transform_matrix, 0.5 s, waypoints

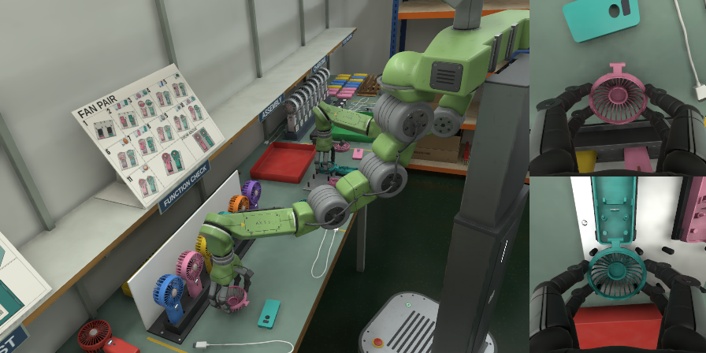R 580 -115 37, -1 -1 -100, -34 94 0, 72, tips 19 -46 147, 18 43 146, -18 41 146, -18 -43 146. L 338 647 42, -1 0 -100, -20 98 0, 69, tips 19 43 146, 18 -42 146, -18 -41 146, -18 43 146. Base. Camera -353 1073 913, 64 -57 -51, -70 -70 -10
right matrix: -0.941 -0.338 -0.010 0.580 -0.338 0.941 -0.008 -0.115 0.012 -0.004 -1.000 0.037; gripper: 0.072; thumb: 0.019 -0.046 0.147; index: 0.018 0.043 0.146; middle: -0.018 0.041 0.146; ring: -0.018 -0.043 0.146
left matrix: -0.980 -0.200 -0.006 0.338 -0.200 0.980 -0.002 0.647 0.006 -0.001 -1.000 0.042; gripper: 0.069; thumb: 0.019 0.043 0.146; index: 0.018 -0.042 0.146; middle: -0.018 -0.041 0.146; ring: -0.018 0.043 0.146
base: 0.000 0.000 0.000

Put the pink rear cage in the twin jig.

right matrix: -0.942 -0.336 -0.008 0.580 -0.336 0.942 -0.009 -0.116 0.011 -0.006 -1.000 0.037; gripper: 0.090; thumb: 0.018 -0.056 0.147; index: 0.018 0.055 0.146; middle: -0.018 0.055 0.146; ring: -0.018 -0.055 0.146
left matrix: -1.000 -0.017 -0.004 0.371 -0.017 1.000 -0.008 0.534 0.004 -0.008 -1.000 0.071; gripper: 0.054; thumb: 0.019 0.014 0.140; index: 0.018 0.003 0.132; middle: -0.018 0.004 0.131; ring: -0.018 -0.006 0.130
